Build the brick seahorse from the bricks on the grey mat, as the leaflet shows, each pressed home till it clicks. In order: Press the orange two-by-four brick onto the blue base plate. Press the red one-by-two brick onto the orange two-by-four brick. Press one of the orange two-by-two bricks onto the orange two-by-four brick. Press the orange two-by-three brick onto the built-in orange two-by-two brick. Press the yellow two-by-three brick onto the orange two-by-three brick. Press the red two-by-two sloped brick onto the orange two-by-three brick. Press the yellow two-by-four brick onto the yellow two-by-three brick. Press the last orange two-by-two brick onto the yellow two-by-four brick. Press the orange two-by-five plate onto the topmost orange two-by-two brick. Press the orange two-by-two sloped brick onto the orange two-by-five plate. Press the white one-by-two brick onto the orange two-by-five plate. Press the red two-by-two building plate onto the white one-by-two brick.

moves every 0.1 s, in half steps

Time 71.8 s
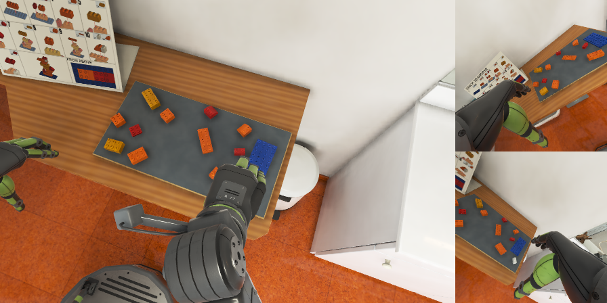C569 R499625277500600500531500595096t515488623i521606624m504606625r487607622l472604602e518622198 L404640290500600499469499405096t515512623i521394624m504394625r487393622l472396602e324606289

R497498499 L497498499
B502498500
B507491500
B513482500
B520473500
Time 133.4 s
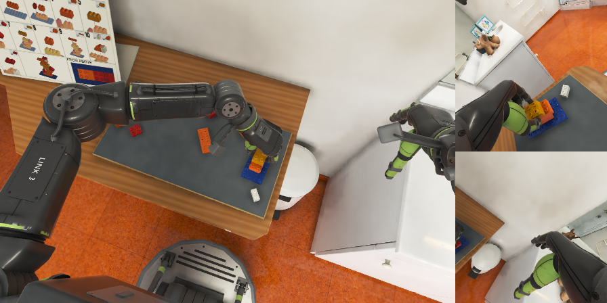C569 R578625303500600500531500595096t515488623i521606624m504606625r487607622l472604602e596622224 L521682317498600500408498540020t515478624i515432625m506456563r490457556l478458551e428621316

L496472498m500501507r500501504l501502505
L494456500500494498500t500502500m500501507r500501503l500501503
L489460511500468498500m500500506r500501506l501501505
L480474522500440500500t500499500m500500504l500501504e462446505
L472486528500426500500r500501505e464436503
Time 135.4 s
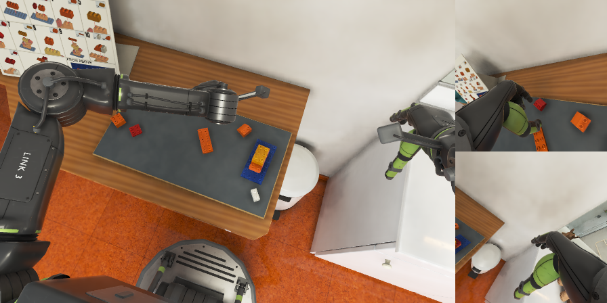C569 R577625303500600500531500595096t515488623i521606624m504606625r487607622l472604602e596622224 L490679352500600500539500408026t515482624i515425625m506457574r490459566l478461559e428607317

L465524535500442500500e530524496
L470526530500458500500
L479524520500478500500
L489522509
L494512502502500500500
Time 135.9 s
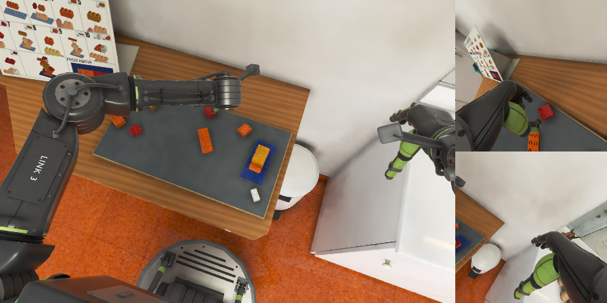C569 R577625303500600500531500595096t515488623i521606624m504606625r487607622l472604602e596622224 L484686359500600499567499425026t515482624i515425625m506457574r490459566l478461559e432613316

L496502500
hold
hold
hold
L500510500
L502522500500498500500
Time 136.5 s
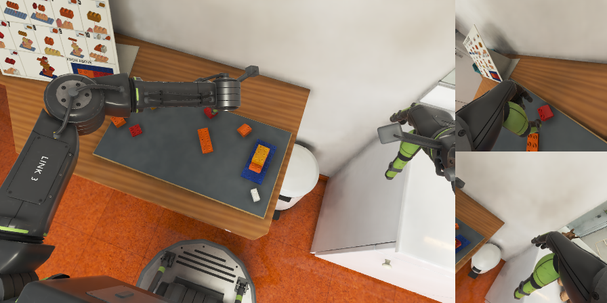C569 R577625303500600500531500595096t515488623i521606624m504606625r487607622l472604602e596622224 L484687360501600500567500425026t515482624i515425625m506457574r490459566l478461559e432614316

L502530498
L502532498
L500528498500500500500
L498522498
L496514500
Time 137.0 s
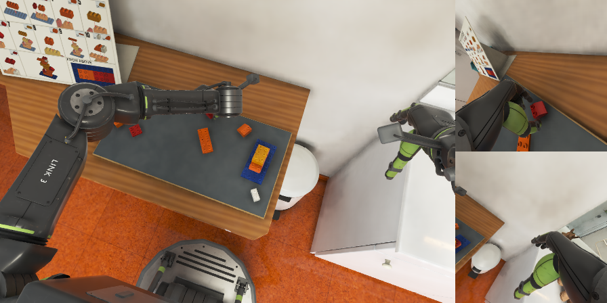C569 R577625303500600500531500595096t515488623i521606624m504606625r487607622l472604602e596622224 L485695360500600500567500426026t515482624i515425625m506457574r490459566l478461559e435619315

L498510498
hold
hold
hold
L498498500t500495500i500504500
L498500500
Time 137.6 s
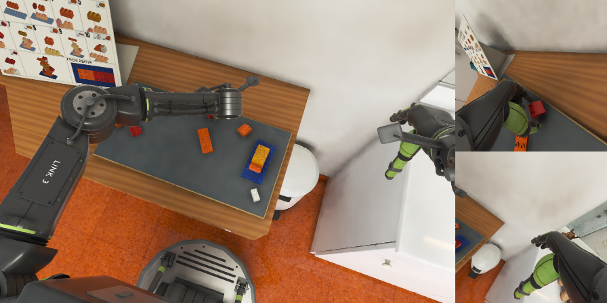C569 R577625303500600500531500595096t515488623i521606624m504606625r487607622l472604602e596622224 L485697360500600500567500426024t515481624i515425625m506457574r490459566l478461559e435620315

Li500504500
Lt500496500i500504500
Li500504500
Lt500496500i500504500
Lt500499500i500499500
L498496498t500495499i501506499m500500499r500500499
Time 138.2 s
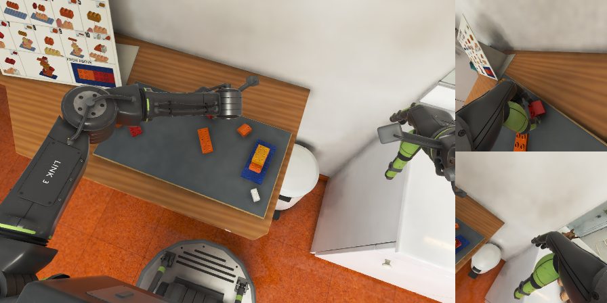C569 R577625303500600500531500595096t515488623i521606624m504606625r487607622l472604602e596622224 L485697360500600500567500426016t515475625i515430625m506457574r490459566l478461559e435620315

L498490498t501489497i502512497m500500497r500500497l501500498
L496482498t501484495i502517495
L496472498m500500497r500500497l501500497
L496466498t501484496i502516496m500500497r500500497e498476502
L498466500m500500497r500500497l500500498
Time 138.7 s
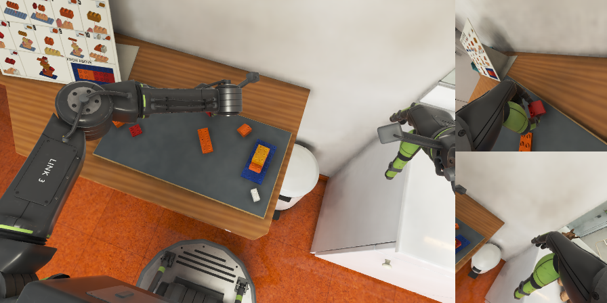C569 R577625303500600500531500595096t515488623i521606624m504606625r487607622l472604602e596622224 L485692360500600500567500426014t515473624i515432625m506457570r490459562l479460556e434617315

L498470498m500500497r500500497l500500498
L498480498
Lm500500497r500499497l500499498
hold
Lm500500497r500499498l500499498
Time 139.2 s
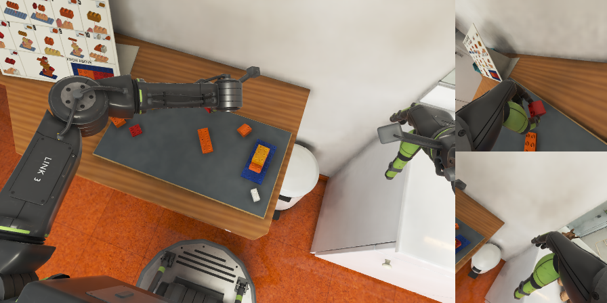C569 R577625303500600500531500595096t515488623i521606624m504606625r487607622l472604602e596622224 L485688360500600500567500426014t515473624i516432625m507457565r490459558l479459553e433614316

hold
Lm500499498r499499498l500499498
L500494496500508500500
L503486492500522500500
L509478483500540500500
L514474473500560500500
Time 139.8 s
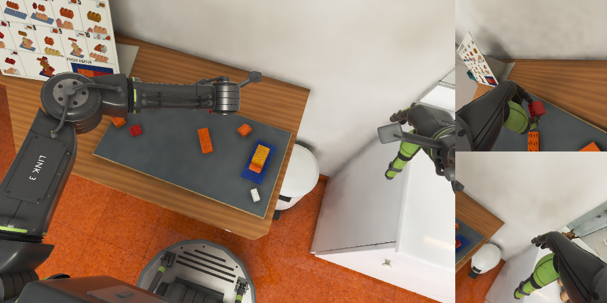C569 R578625303500600500531500595096t515488623i521606624m504606625r487607622l472604602e596622224 L486686358500600500554500416014t515473624i516432625m507456563r490458556l478458551e430612316

L519472464502570500500e458468505
L523474458502574500500e458468503
L527476456500576500500e460472501
L527476456500576500500e458476499
L528478454500576500500e462484499
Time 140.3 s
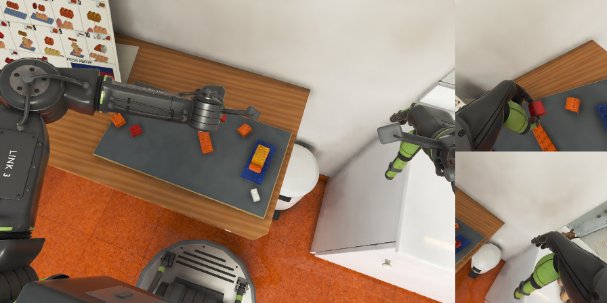C569 R577625303500600500531500595096t515488623i521606624m504606625r487607622l472604602e596622224 L493680347499600501489501401014t515473624i516432625m507456563r490458556l478458551e418604317

L528476452500576498500e462482497
L528478452500576498500
L528482450498576500500
L530480451498574498500
L530482451500574498500e492482497
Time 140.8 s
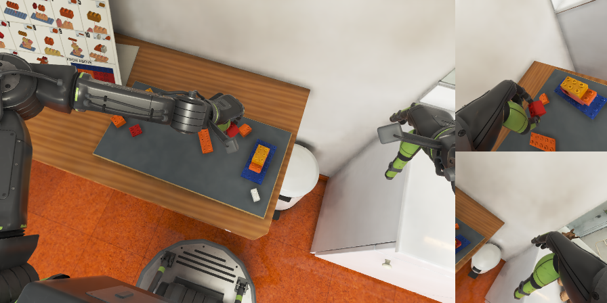C569 R577625303500600500531500595096t515488623i521606624m504606625r487607622l472604602e596622224 L501675334500600500427500432014t515473624i516432625m507456563r490458556l478458551e410600316

L530484451500574498500
L530484451500572500500
L530488451498572500500
L530488451498572498500
L530492451500572498500t503484496m500499500r500499500
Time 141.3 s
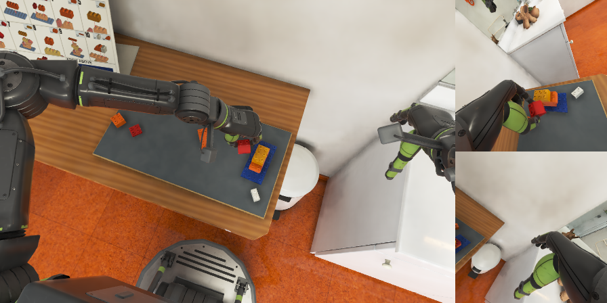C569 R578625303500600500531500595096t515488623i521606624m504606625r487607622l472604602e596622224 L510671321501600499400501493014t515473624i516432625m507456563r490458556l478458551e413601317

L528496452500572500500
L526506454500564500500
L523522462500542498500
L514532473500520498500
L505532486500508500500
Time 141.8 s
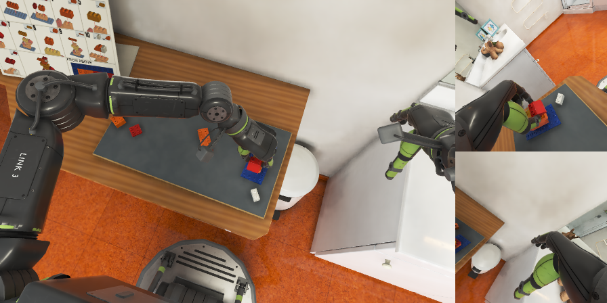C569 R578625303500600500531500595096t515488623i521606624m504606625r487607622l472604602e596622224 L517675311501600499408502539015t517473624i516432625m506455563r490457556l478458551e422613317

L500524496500502500500
L498514500
L498506500t500485496
L498502498e502496500
hold
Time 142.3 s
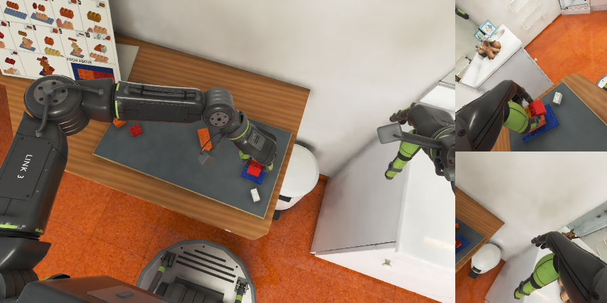C569 R577625303500600500531500595096t515488623i521606624m504606625r487607622l472604602e596622224 L518679310501600498408502539015t516473624i516432625m506455563r490457556l478458551e423616317

hold
hold
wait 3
L498498502500502500500
L498500506500504500500
L498500504500504500500
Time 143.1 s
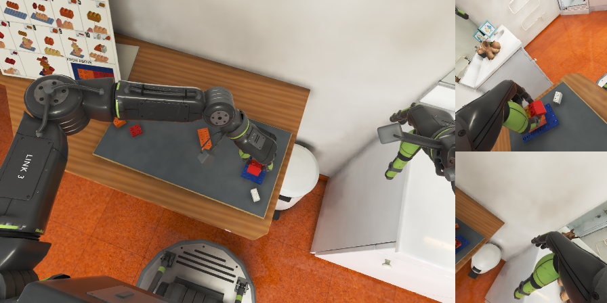C569 R577625303500600500531500595096t515488623i521606624m504606625r487607622l472604602e596622224 L518679311501600498409502541015t516473624i516432625m506455563r490457556l478458551e423616317

L498502502
L498502500
L498504498
hold
hold
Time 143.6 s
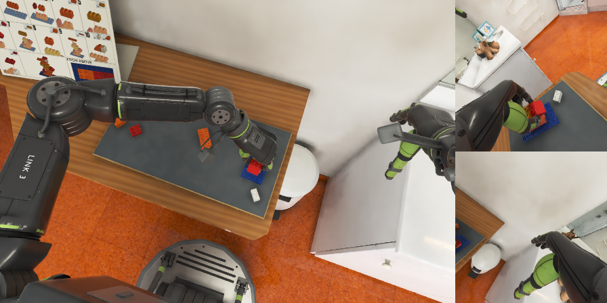C569 R577625303500600500531500595096t515488623i521606624m504606625r487607622l472604602e596622224 L518680311501600498409502542015t516473624i516432625m506455563r490457556l478458551e423617317

hold
hold
hold
L498498498
L498496498
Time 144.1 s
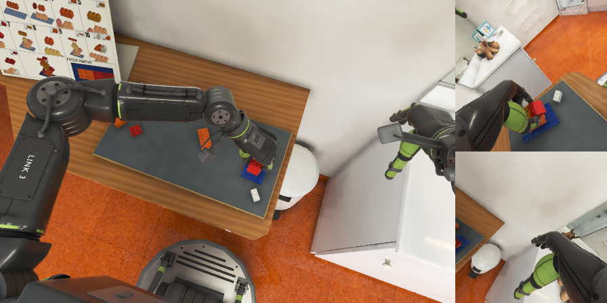C569 R577625303500600500531500595096t515488623i521606624m504606625r487607622l472604602e596622224 L518680311501600498409502542015t516473624i516432625m506455563r490457556l478458551e423617317

hold
hold
L500500498
L498502498
hold
L498500498
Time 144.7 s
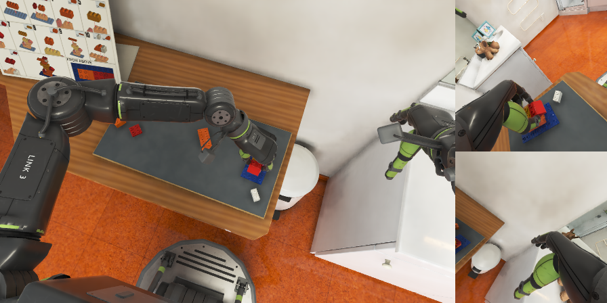C569 R577625303500600500531500595096t515488623i521606624m504606625r487607622l472604602e596622224 L518680311501600499409502542015t516473624i516432625m506455563r490457556l478458551e423617317

hold
hold
hold
L498502500
L498506500
L496510500
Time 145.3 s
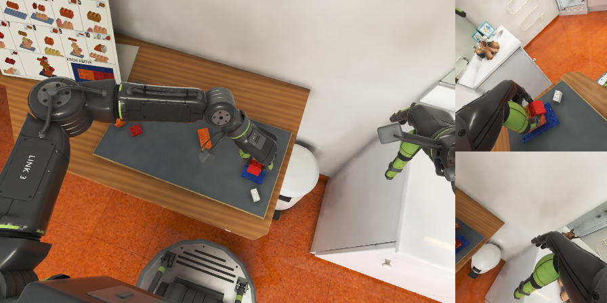C569 R577625303500600500531500595096t515488623i521606624m504606625r487607622l472604602e596622224 L518681311501600499409502542015t516473624i516432625m506455563r490457556l478458551e424617317

L496510500
L496508500
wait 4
L496504500t501492498i501509498
L498502500t499500500i500501500
L498500500t500502500i500498500
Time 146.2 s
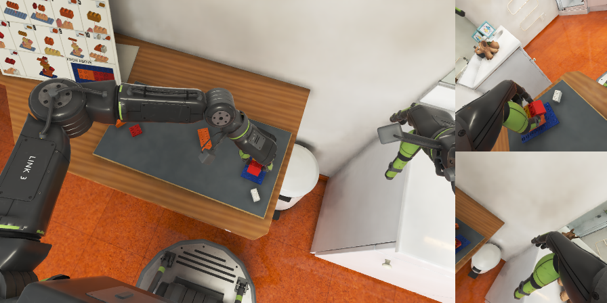C569 R577625303500600500531500595096t515488623i521606624m504606625r487607622l472604602e596622224 L518681311501600499409502542016t516474624i516432625m506455563r490457556l478458551e424618317

L496496500t500504500i500496500
Lt500506500i500494500m500501503r500501502l500501501
L498490498t500506500i500494500m500501506r500503503l501503503
L498472498t499504500i499497500m500500506r500502506l501502505
L492454503500498500500m500500506r500501504
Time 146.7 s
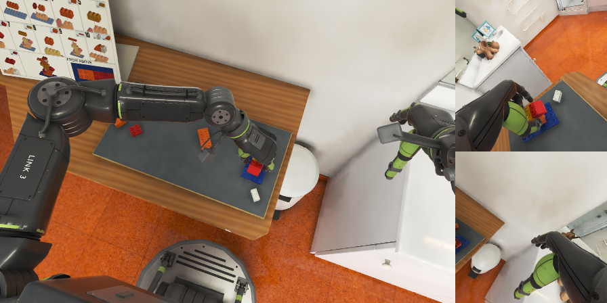C569 R577625303500600500531500595096t515488623i521606624m504606625r487607622l472604602e596622224 L518679312501600499409502542026t516481624i515424625m506456568r490460560l479461554e423617317

Re500498500 L466454523500484500500m500501505l500500502e462462503
L435464545500468500500m500501504r500500502l500500502e430460501
L416478559500462500500r500500502e413468497
L413494561500464500500r500500502
L415502563500466500500m500500501r500500502l501500502
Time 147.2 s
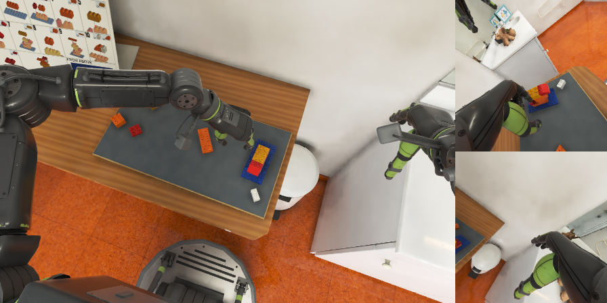C569 R577625303500600500531500595096t515488623i521606624m504606625r487607622l472604602e596622224 L502672323501600499402501517026t515482624i515424625m506457574r490460564l478461557e406609317

L415504563500466500500r500500502
L415506563500468502500r500500502e434490483
L413508563500468502500l500500501
L413510563500468502500
L415514561500470502500
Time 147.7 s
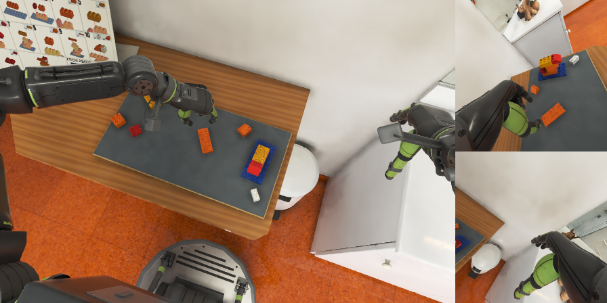C569 R577625303500600500531500595096t515488623i521606624m504606625r487607622l472604602e596622224 L479674341501600499401501486026t515482624i515424625m506457574r490460566l479461560e387608312

L417514563502470500500
L415516563502470500500e456506479
L415516561500472502500e467500483
L416518561500472502500
L420520558500472500500
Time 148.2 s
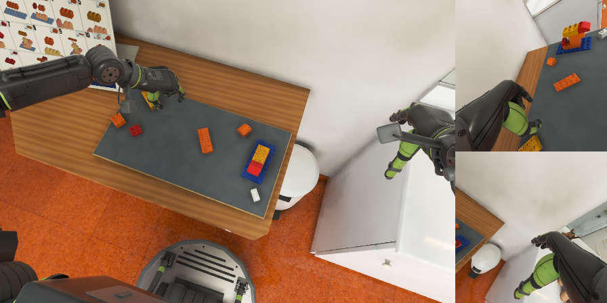C569 R577625303500600500531500595096t515488623i521606624m504606625r487607622l472604602e596622224 L457679358500600500408500460026t515482624i515424625m506457574r490460566l479461560e376610307

L422522556500474500500
L434520549502480500500
L449518538502486502500
L464516525500492502500
L479514514
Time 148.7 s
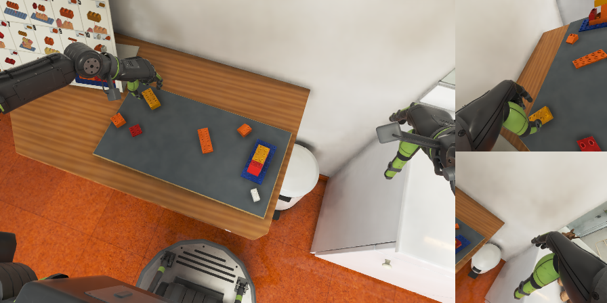C569 R577625303500600500531500595096t515488623i521606624m504606625r487607622l472604602e596622224 L441685370500600500416500445026t515482624i515424625m506457574r490460566l479461560e372614304

L490508505
hold
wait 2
L500498498
L502498498
hold
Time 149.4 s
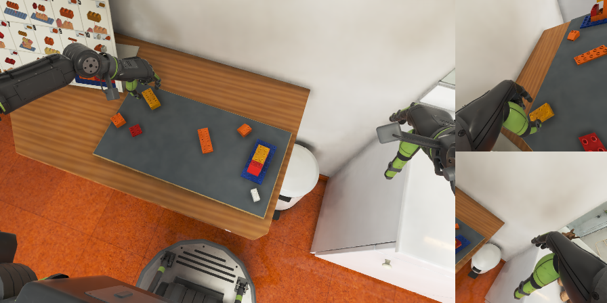C569 R577625303500600500531500595096t515488623i521606624m504606625r487607622l472604602e596622224 L439686371500600500416499445026t515482624i515424625m506457574r490460566l479461560e372615304

L502498498
hold
hold
hold
L500510496
L498522496502498500500e504506504
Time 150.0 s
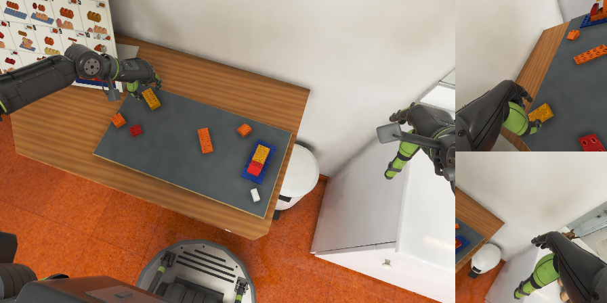C569 R577625303500600500531500595096t515488623i521606624m504606625r487607622l472604602e596622224 L440688370500600500416500445026t515482624i515424625m506457574r490460566l479461560e372615305

L498530496e504504502
L500530498
L500528498500500498500
L500522498
L500514498
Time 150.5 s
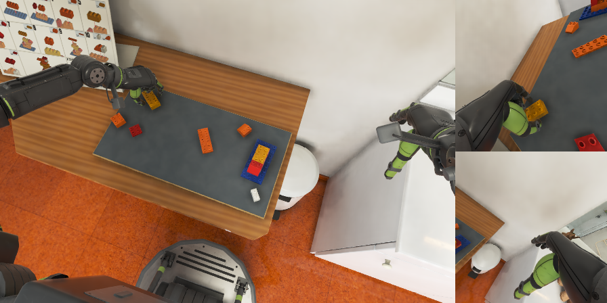C569 R577625303500600500531500595096t515488623i521606624m504606625r487607622l472604602e596622223 L440695370500600500417500445026t515482624i515424625m506457574r490460566l479461560e374618305

L500506498
L500502498
L500500498
hold
hold
L498500498t500496500i501505500
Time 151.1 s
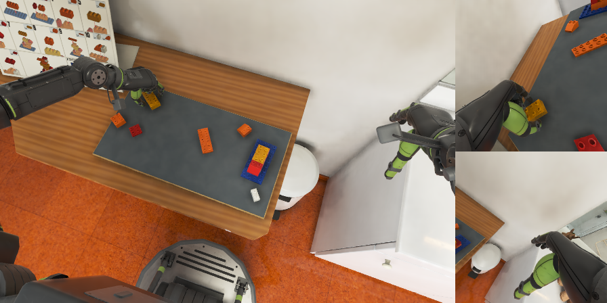C569 R577625303500600500531500595096t515488623i521606624m504606625r487607622l472604602e596622223 L440696370500600500417500445026t515482624i515424625m506457574r490460566l479461560e374619305

hold
L500500498t500496500i500505500
Lt500497500i500505500
Lt500497500i500505500
Lt500497500i500505500
Lt500501500i500501500
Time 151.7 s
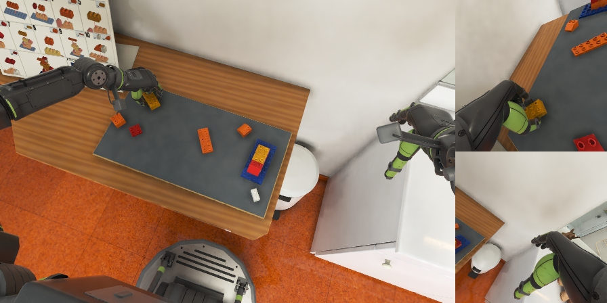C569 R577625303500600500531500595096t515488623i521606624m504606625r487607622l472604602e596622223 L440697370500600500417500445017t515476624i515432626m507457574r490460566l479461560e374619305

L498496498t500495499i500507498m500500499r500500499l500500499
L498490498t501488497i502513496m500500497r500500497l501500497
L500482498t501482496i502516495
L500472498m500500497r500500497l501499497
L500464498m500500497r500500497
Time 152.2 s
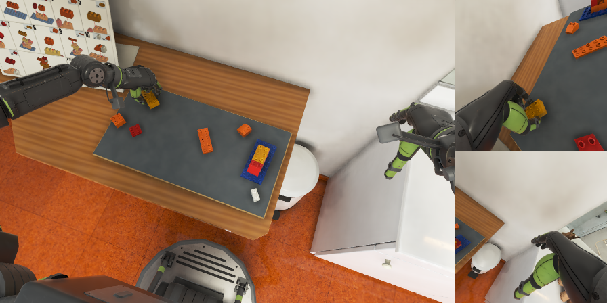C569 R577625303500600500531500595096t515488623i521606624m504606625r487607622l472604602e596622223 L439694370500600500417500445015t515475624i515434625m507457571r490460563l479461556e373618305

L500464498m500500497r500500497l500500498
L500470498m500500497r500500497l500500498
L500480498
Lm500500497r500499497l500499498
hold
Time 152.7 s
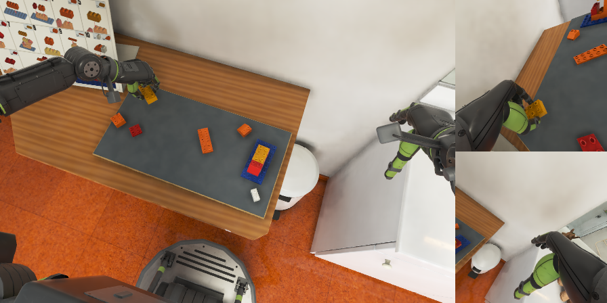C569 R577625303500600500531500595096t515488623i521606624m504606625r487607622l472604602e596622223 L440688370500600500417500445015t515475624i515434625m507457567r490460559l479460553e372615304

Lm500500497r500499498l500499498
L502496498500502500500
L517486489500510500500
L536474475500520502500m500499499r500499499l500499499e511486509
L561468459500528502500e519482515
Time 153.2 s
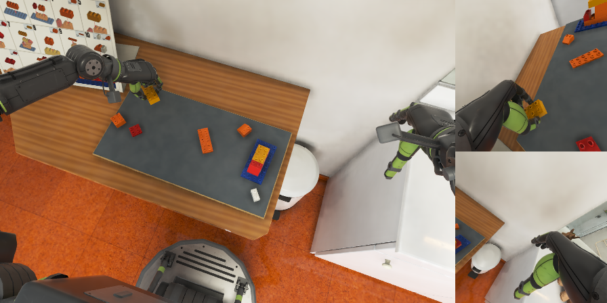C569 R577625303500600500531500595096t515488623i521606624m504606625r487607622l472604602e596622224 L443685368500600500413500451015t515475624i515434625m507456563r490458557l478459551e373614305

L582468447500534500500
L594468440500538500500
L591474439500536500500
L591474439500534500500e550486524
L593476438500534500500
